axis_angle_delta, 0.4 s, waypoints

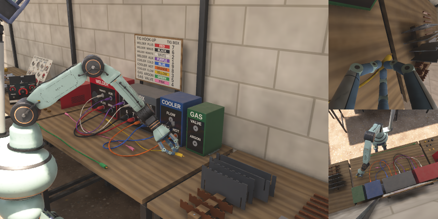R 504 -462 75, 21 -66 -72, -70 -62 36, 8, tips 0 -13 145, 8 5 144, -12 7 146. Base. Camera -529 -1393 782, 68 66 -33, 70 -71 1

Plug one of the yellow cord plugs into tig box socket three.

position: -0.9 -6.0 5.3; rotation: -0.94 -0.29 -0.19 14.8; gripper: 0.0; thumb: 0.0 0.8 -0.4; index: 0.0 -0.1 0.0; middle: 0.8 -1.0 -0.6
base: 0.0 0.0 0.0
